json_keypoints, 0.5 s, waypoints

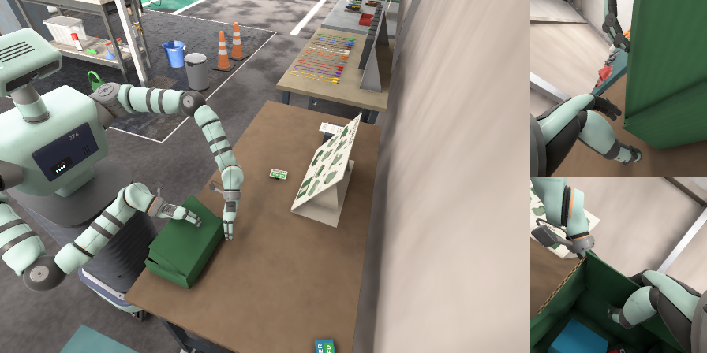R 536 54 917, 39 28 -88, 91 2 41, 20, tips 13 32 101, 18 63 105, 4 66 105. L 633 121 849, 10 -18 -98, -49 85 -21, 60, tips 13 -3 105, 18 -75 105, 4 -76 105. Base. Camera 965 -314 1695, -29 63 -72, 89 46 4
{"right": {"points": [488.6, 20.6, 1022.4, 517.5, 53.4, 908.8, 554.0, 54.2, 925.4], "thumb": [13.3, 31.9, 101.4], "index": [18.0, 63.2, 105.4], "middle": [3.6, 66.2, 105.2]}, "left": {"points": [620.1, 142.6, 966.2, 613.0, 155.1, 840.4, 652.1, 86.9, 857.1], "thumb": [12.7, -2.5, 104.7], "index": [17.5, -75.4, 105.4], "middle": [3.9, -75.8, 105.0]}, "base": [0.0, 0.0, 0.000]}

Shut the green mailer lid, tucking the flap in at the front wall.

{"right": {"points": [484.6, 18.9, 1018.9, 489.6, 50.6, 900.3, 539.7, 52.0, 914.3], "thumb": [12.9, 16.0, 104.1], "index": [17.8, 58.4, 104.8], "middle": [3.7, 60.8, 104.7]}, "left": {"points": [620.6, 142.9, 966.0, 613.4, 155.4, 840.3, 652.6, 87.1, 857.0], "thumb": [12.9, -2.3, 104.7], "index": [17.5, -75.6, 105.4], "middle": [4.0, -75.9, 105.0]}, "base": [-0.1, -0.2, 0.000]}
